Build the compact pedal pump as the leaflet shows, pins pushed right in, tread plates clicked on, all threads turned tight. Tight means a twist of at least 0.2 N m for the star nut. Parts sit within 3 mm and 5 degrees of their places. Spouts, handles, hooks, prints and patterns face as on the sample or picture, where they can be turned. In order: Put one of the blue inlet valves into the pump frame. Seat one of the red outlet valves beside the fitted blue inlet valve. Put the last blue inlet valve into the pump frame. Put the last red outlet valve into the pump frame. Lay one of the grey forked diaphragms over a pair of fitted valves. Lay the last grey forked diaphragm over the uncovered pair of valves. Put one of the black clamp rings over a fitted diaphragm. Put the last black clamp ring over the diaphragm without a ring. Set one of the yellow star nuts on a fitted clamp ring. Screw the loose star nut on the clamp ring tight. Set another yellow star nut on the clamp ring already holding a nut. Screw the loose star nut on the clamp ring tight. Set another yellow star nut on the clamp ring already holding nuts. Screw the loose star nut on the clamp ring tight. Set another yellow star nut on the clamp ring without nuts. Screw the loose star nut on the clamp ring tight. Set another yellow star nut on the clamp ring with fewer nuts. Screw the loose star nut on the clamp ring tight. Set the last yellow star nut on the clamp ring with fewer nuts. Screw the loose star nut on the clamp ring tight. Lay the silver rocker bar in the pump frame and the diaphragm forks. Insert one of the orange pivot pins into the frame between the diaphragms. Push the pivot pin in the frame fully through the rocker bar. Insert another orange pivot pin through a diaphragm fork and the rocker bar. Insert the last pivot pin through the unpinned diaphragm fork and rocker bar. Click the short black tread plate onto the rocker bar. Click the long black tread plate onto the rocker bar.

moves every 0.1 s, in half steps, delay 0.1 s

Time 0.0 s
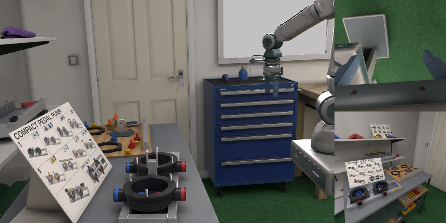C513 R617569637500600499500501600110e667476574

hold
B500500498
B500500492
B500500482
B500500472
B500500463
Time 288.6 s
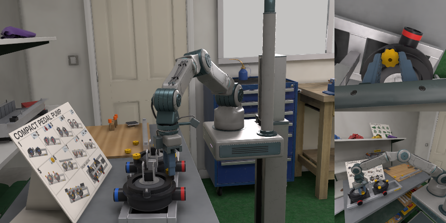C513 R499604510500600500515500401029e531525589

R501500498498624499500
R501500498498622499500
R501500498498622499500
R500500497498622499500
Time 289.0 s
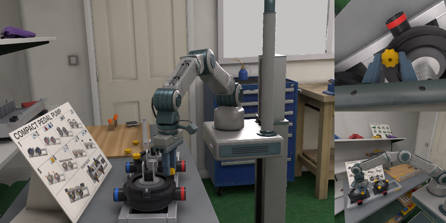C513 R499604510500600501434500425029e535525587

R500500497498624499500
R501500496497624500500
R499500494499622502500e525504487
R499500494498622499500
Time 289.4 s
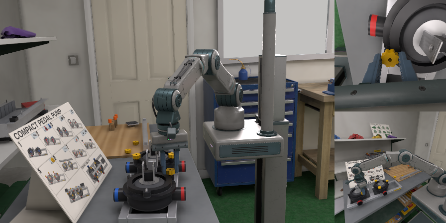C513 R499604510500600501400500503029e539525585

R498500496497622500500
R498500496499624502500
R496500495499624502500
R496500495499622502500
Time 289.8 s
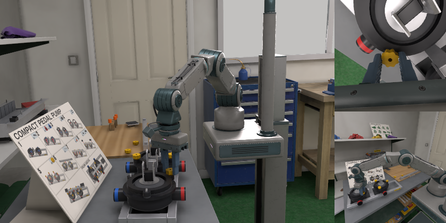C513 R500604510500600501438500578029e543526583

R497500498499622502500e524506488
R497500498499622502500
R497500498499624502500
R496500499499624502500
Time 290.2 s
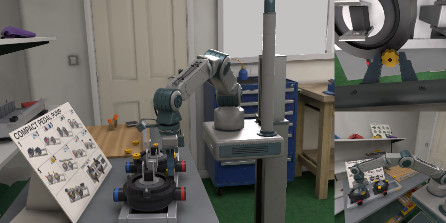C513 R500604510501600501520499598029e548527581

R497500500499624502500
R497500500499622502500
R499500502499622502500
R499500502500622500500e521512489
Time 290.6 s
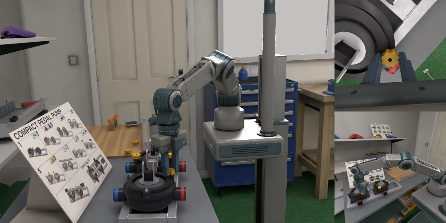C513 R499604509501600500588499548029e551529579

R500502503502624501500
R500502503502624501500
R502502504502598501500
R502502504502550501500
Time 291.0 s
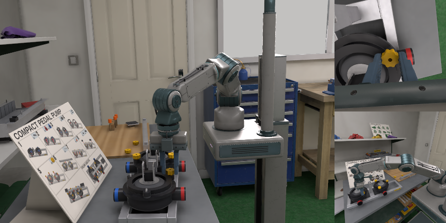C513 R499604509500600500593500464029e554531577

hold
hold
R502502504502500501510
R502502504502500501505
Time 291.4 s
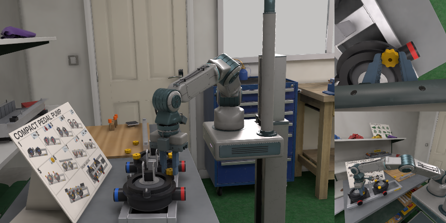C513 R499604509500600500588500453029e554531577

hold
R500498500500498500500
R500498500500490500500
R500498500500450500500
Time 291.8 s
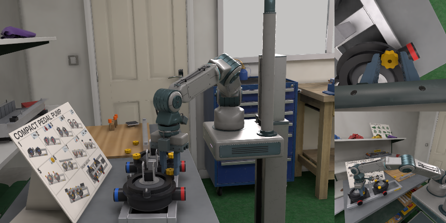C513 R499604510500600500588500453034e554531577

R500500500500408500500
R499500502500384500500
R499500502500378500500
R500500500500376500500e487492507
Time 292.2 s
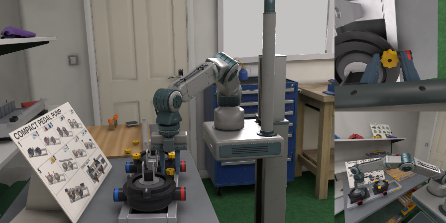C513 R499604510500600500599500515034e551529579

R500498500500376500500
R500498500500378500500
R499498502500378500500
R499500502500378500500
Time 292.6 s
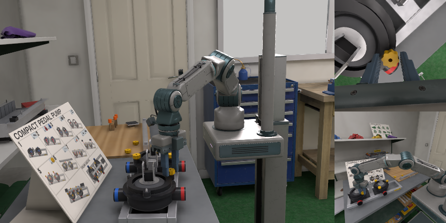C513 R499604510500600500552500586034e548527581

R500500500500376500500
R500500500500376500500
R499500502502378501500
R499500502502378501500
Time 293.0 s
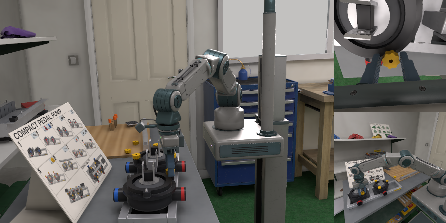C513 R499605510500600500467500594034e544526583

R500498500500378500500e487498507
R500498500500378500500
R500500500500378500500
R500500500500376500500
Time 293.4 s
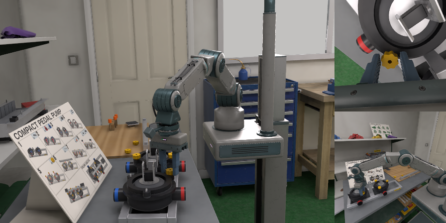C513 R499604510500600500407500536034e541525585

R499500502500376500500
R499498502500378500500
R500498500502378501500
R499500502502378501500
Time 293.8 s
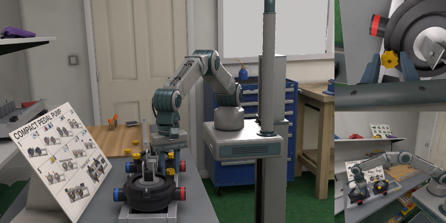C513 R499604510500600500412500452034e536525587

R500500500500378500500
R499500502500378500500
R499500502500378500500
R500500500500376500500
